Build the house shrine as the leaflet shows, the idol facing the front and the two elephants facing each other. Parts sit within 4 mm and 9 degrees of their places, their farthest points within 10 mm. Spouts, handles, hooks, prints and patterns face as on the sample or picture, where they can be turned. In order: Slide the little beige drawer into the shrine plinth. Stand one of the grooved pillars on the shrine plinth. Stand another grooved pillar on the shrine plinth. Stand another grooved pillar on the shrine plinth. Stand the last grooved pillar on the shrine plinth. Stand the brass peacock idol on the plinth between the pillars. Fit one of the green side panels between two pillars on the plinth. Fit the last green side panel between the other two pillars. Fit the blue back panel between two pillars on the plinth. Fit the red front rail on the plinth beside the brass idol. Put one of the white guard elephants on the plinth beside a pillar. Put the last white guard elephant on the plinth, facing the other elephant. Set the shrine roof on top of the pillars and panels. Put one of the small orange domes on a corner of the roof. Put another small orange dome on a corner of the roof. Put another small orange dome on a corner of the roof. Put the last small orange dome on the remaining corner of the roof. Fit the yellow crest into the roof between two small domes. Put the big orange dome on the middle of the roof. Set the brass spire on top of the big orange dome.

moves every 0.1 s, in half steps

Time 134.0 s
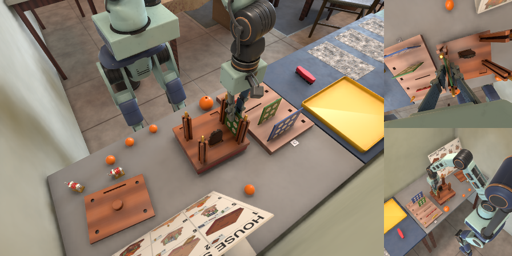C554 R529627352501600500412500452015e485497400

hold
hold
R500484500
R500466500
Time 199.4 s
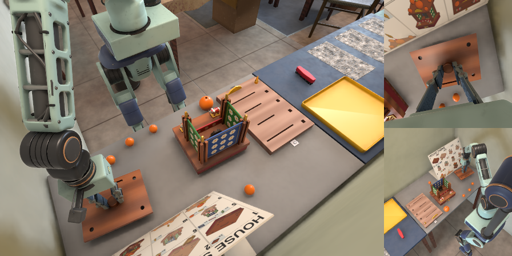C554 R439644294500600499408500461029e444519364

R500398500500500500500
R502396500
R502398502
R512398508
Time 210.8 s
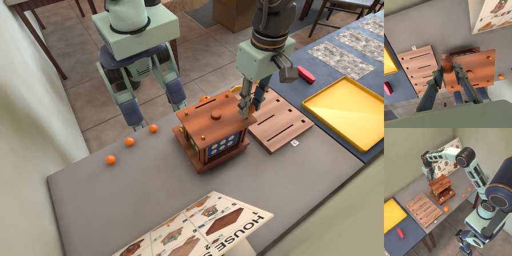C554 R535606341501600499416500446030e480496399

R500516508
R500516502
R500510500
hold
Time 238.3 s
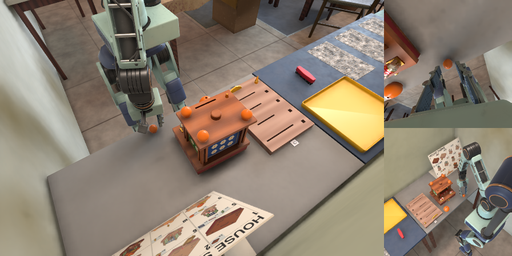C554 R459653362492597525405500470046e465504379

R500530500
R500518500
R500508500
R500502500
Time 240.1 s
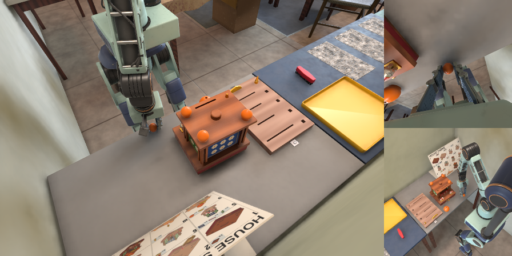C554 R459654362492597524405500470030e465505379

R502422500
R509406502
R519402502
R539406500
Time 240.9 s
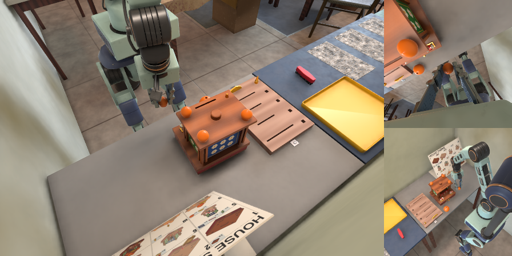C554 R476619362492597524405499470030e464487402

R598458500
R596462501
R598460500
R596462501
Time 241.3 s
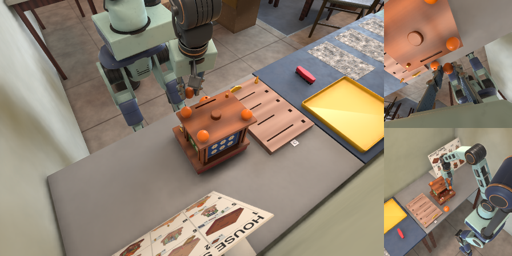C554 R498610362492597524405499470030e470488405

R596462499
R592464500
R584468499
R566484501
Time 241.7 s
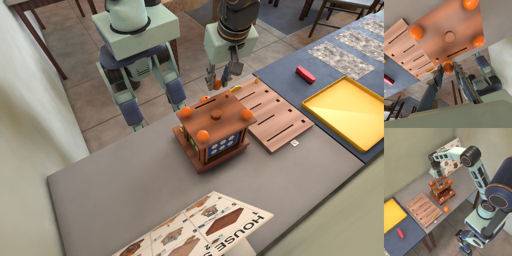C554 R515603362492597524405499470030e476491404

R547502501
R525522501
R508532498
R500530498
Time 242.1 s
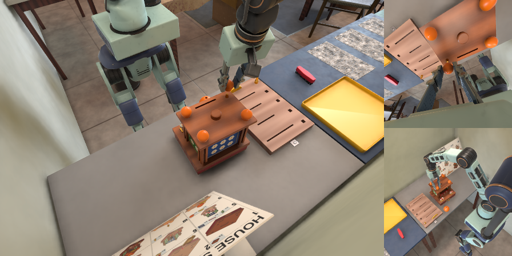C554 R524605362492597525405500470030e480494402

R498520500
R498510500
R500504500
hold
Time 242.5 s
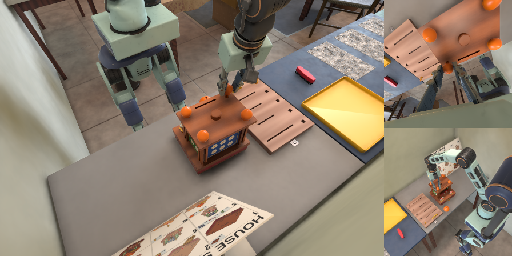C554 R524609361492597524405500470030e481495402

hold
hold
R500504500
R500510500
R500512500
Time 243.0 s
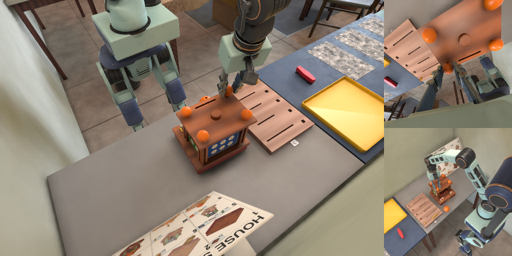C554 R524610361492597524405500470030e481495401

R500512500
R500510500
R500510500
R500514500
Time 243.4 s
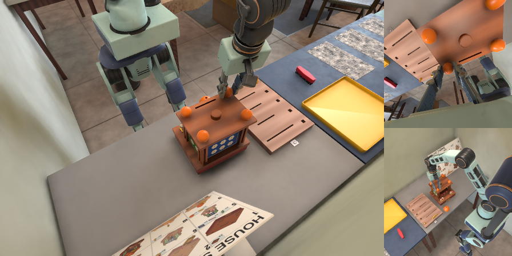C554 R524611361492597524405500470030e482496401

R500518500
R500520500
R498520500
R498520502
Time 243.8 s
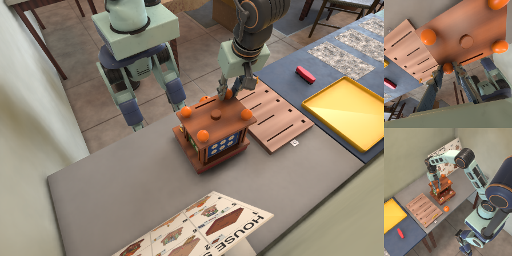C554 R524613361492597525405500470030e482496400

R498520502
R500500500
hold
hold
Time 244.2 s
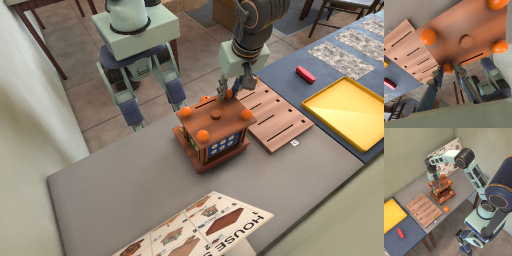C554 R524613361492597524405500470030e482496400

hold
hold
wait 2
R500500500500500500512
hold
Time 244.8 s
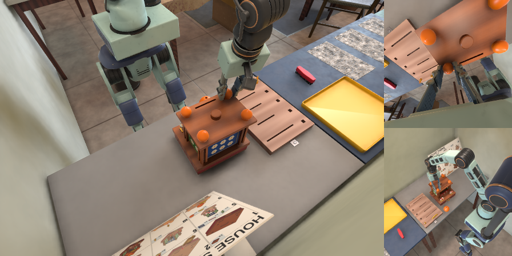C554 R524613361492597525405500470035e482496400

hold
hold
hold
hold
R500484500
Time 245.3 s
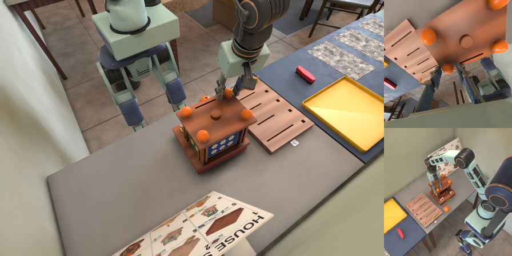C554 R524613361492597525405500470043e482496400

R500468500
R500458500
R500458500500500500476
R499466504
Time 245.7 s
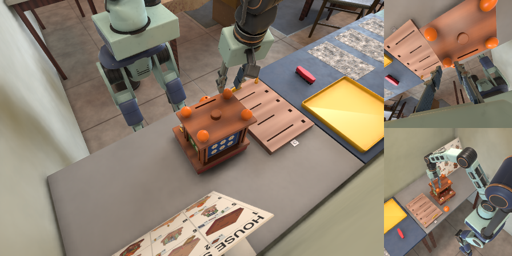C554 R524604361493597524405500470035e480493403

R496476511
R494492520
R493506528
R493516534500498500500
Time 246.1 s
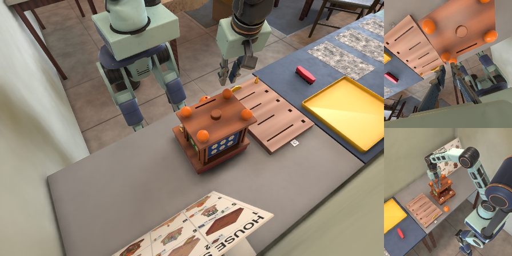C554 R522603366492597524405500470019e478491406

R490524541502494500500
R493538555501484496500
R496550568498470492500
R505554574497454486500
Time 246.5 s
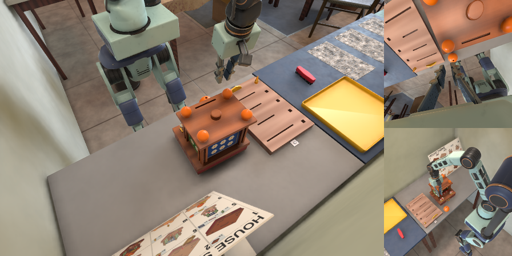C554 R521611377492597523409503458019e477489409

R514554569496440482500
R521548555494434483500
R526544548495430485500
R527540541495430485500
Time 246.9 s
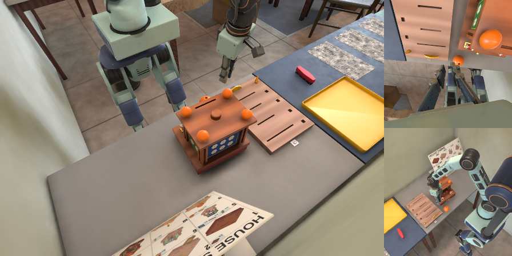C554 R527623391495599516445510417019e479489411

R528538537495430485500
R528536535493430487500
R530536535494430489500
R528536535494432491500
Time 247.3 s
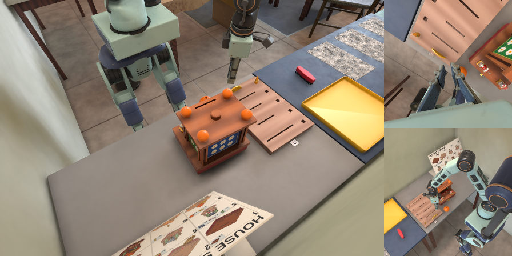C554 R532630398497600509489509401019e483491411

R527538533492430491500
R527536533492432491500
R525534532493438493500
R519530525493450495500
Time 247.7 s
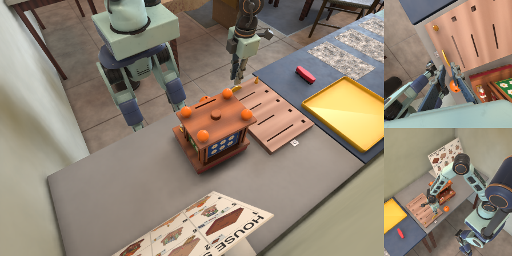C554 R539639406500600502544502410019e490495411

R513526516495466497500
R506522509498482498500
R503518504
hold
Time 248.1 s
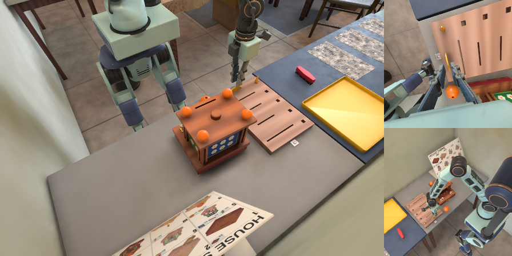C554 R540643407500600500554500416019e494498412

R500502500500500500500
hold
hold
R500516498
R500530498500502498500
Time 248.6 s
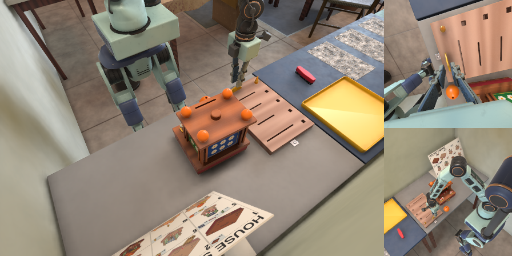C554 R540643407500600500554500416019e495499412

R500538500
R498536500
R500526500
R500516500
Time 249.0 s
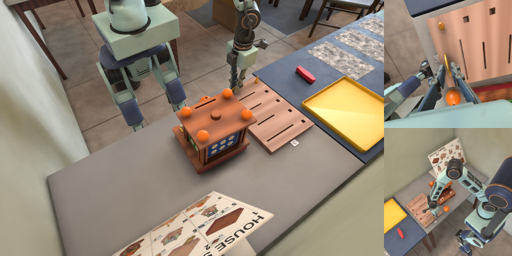C554 R540651407501600500554500416019e499503411

R500508500
hold
hold
R500498500500500500482
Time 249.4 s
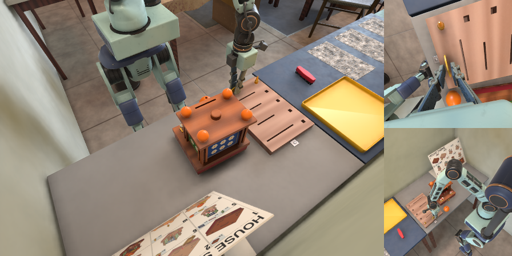C554 R540652407501600500554499416019e500504411

hold
R500500500
hold
hold
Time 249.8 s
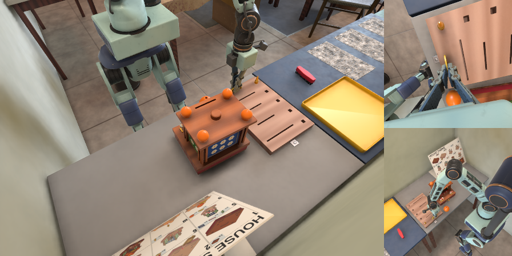C554 R540652407501600500554499416004e500504411

hold
hold
hold
R500486500
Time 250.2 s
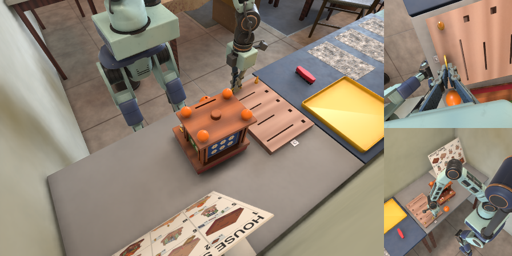C554 R540652407501600500554499416003e500504411

R500472500
R500466500
R500466498
R497452495
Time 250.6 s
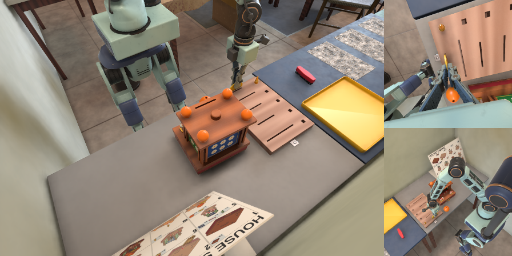C554 R540646407501600500554499416003e495499412

R491436487
R481424469
R470422453502502500500
R461430439
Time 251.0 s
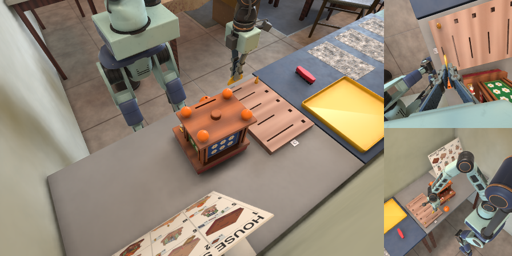C554 R536630401502600500553499415003e482490412

R455442430502502500500
R452450424502504498500
R449450421502504498500
R449450421
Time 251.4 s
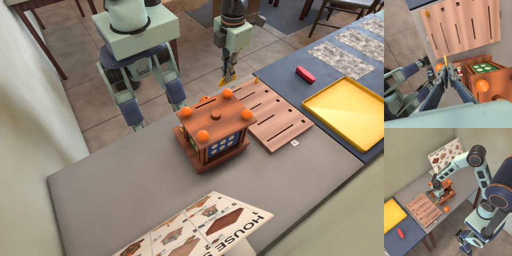C554 R525618385504600501551499414003e468485410

R451452420500504500500
R451452420500504500500
R451452420502504498500
R454456426
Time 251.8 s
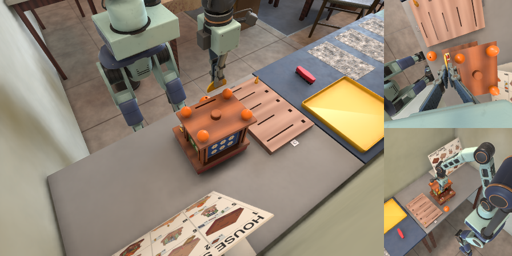C554 R516608370504600501549499413003e458482410

R458466435
R470482451500502500500
R479502466
R490522482
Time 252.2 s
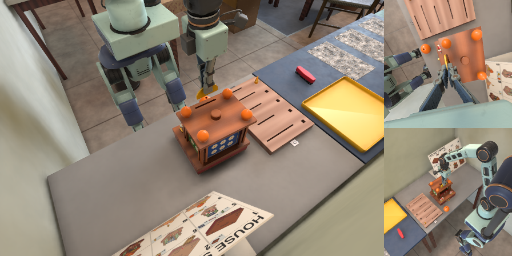C554 R507603357506600503548500412003e455482408

R497532495
R500530500
R500520500
hold
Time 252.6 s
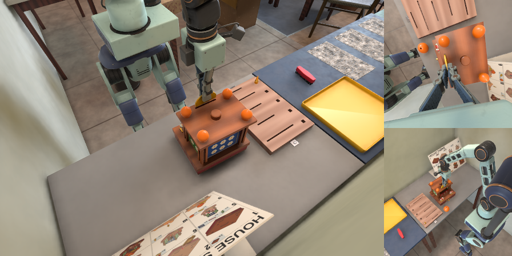C554 R506609356505600502548499412003e456484405

R500502502
hold
hold
hold
R500502500
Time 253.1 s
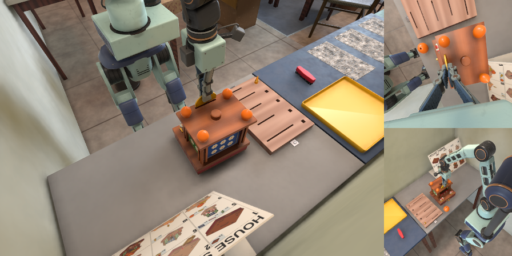C554 R506609356505600502548499412003e456484405

R500506500500500498500
R500510500
R500508500
R502506500
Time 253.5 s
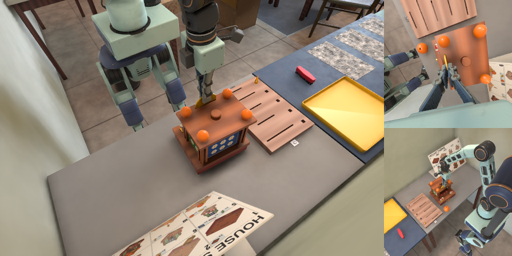C554 R506610356506600502548499412003e456484404

R500500500
hold
R500500500
hold
hold
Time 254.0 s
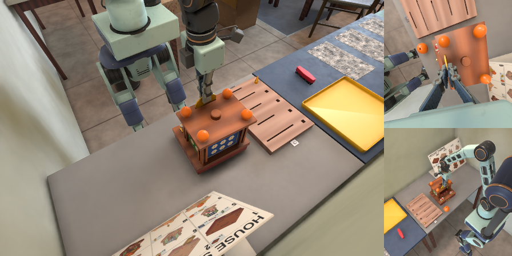C554 R506610356506600502548499412003e456484404

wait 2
R500502502
R498502502
R499502504
hold
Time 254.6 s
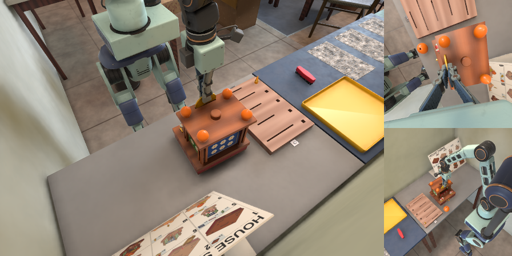C554 R506610356506600502548498412003e456484404

R500500500
R502500498
R501500496
R501500496
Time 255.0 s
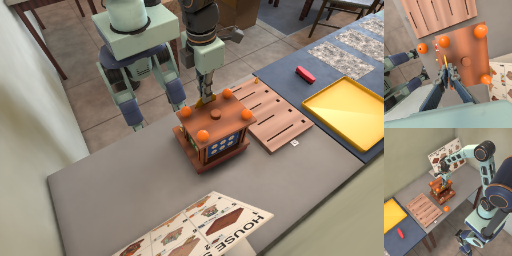C554 R506611356506600502548499412003e456484404

R501500496
hold
R500502498
R498502500500500500500
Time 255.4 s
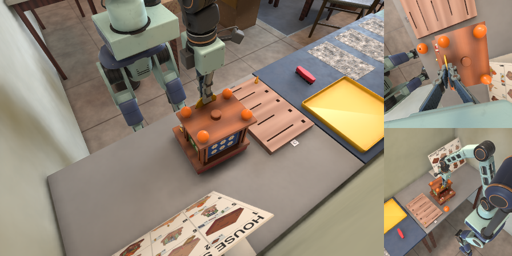C554 R506611356506600502548499412003e456484404

R496504501
R498504500500500502500
R500506502497500505500
R502508502495500507500
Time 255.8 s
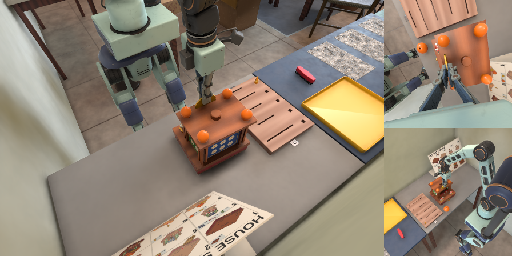C554 R506611356505600502548499412003e457485403

R502510502495500507500
R502510502
R500510502500500502500
R500512502
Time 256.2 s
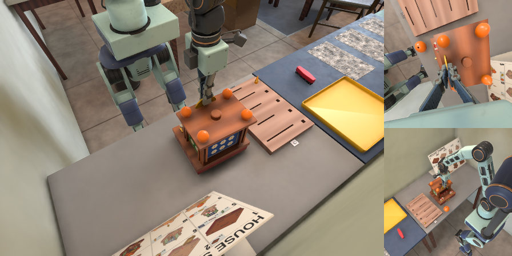C554 R507613356501600499548499412003e459485403

R500500500500500500500
hold
hold
hold
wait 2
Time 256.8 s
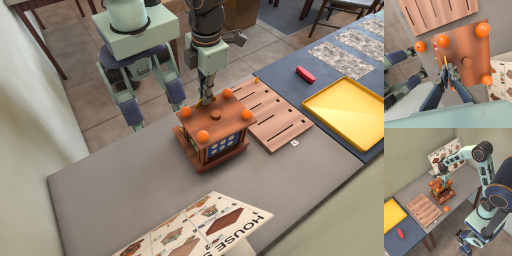C554 R507613356501600499548499412003e459485404

R500500500500500500510
R500500500500500500509
hold
hold
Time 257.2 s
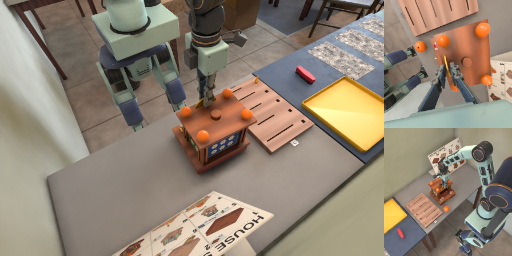C554 R507613356501600499548499412015e459485404

hold
hold
R500484502
R500468502
R500460500
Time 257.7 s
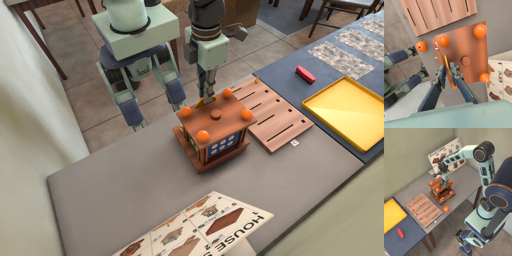C554 R507608356501600499548499412015e458484406

R500464502500500500540
R502472510500496500540
R503480524500488500540
R503498544500478502540
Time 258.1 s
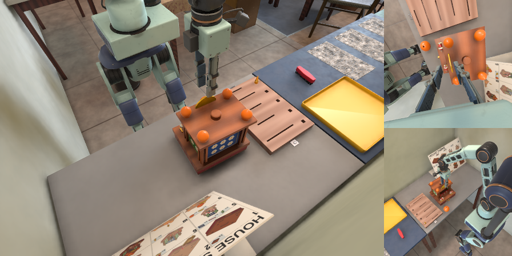C554 R507603360501600499553498415044e456482410

R505514562500470502535
R505524574500466502500
R505526576500464500500
R504530577500464500500
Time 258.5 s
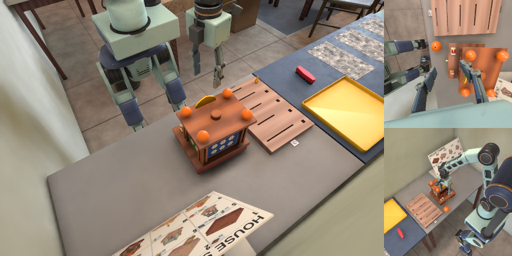C554 R508608376500600499573499432072e456480416

R505538576502464502500
R504552571502466502500
R504568560500470500500
R502576540500480500500
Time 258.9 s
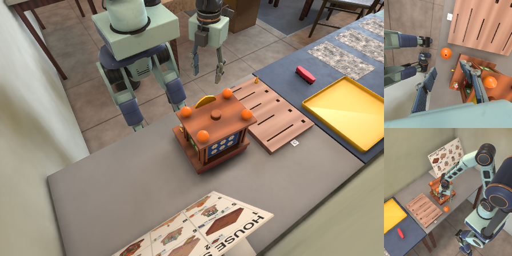C554 R509620390500600499587500451072e460481415

R501582526502488500500
R500578510
R499576504500498500500
R500560500
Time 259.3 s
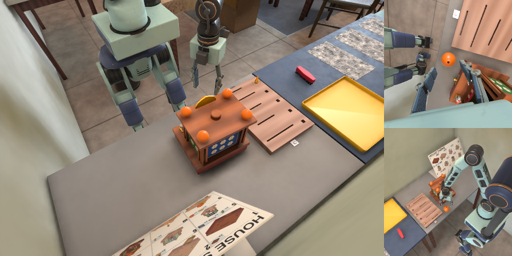C554 R509637393499600500589501455072e471488405

R500546498
R498530498
R500518500
R500508500
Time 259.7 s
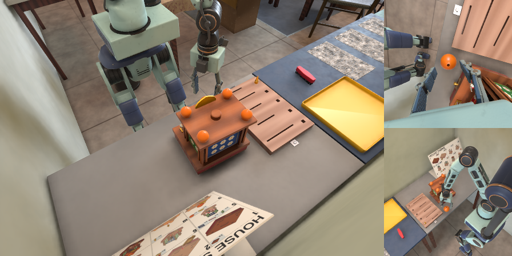C554 R509643393500600500589500455072e477492402

hold
hold
hold
R500512500
R502526500500502498500
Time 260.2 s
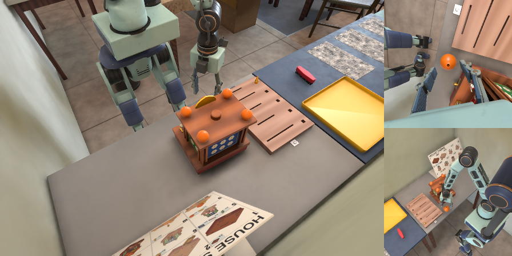C554 R509644393500600500589500454072e478493402

R502540502
R500546502
R500544500
R500532498
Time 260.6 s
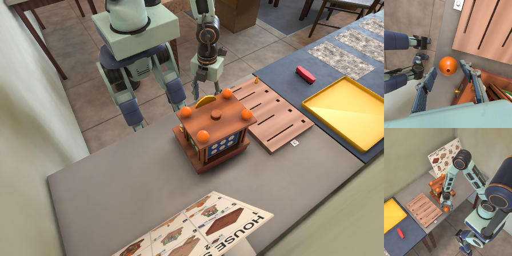C554 R510654393500600500589500454072e486499400

R500520500
R500512500
R500506500
R500502500
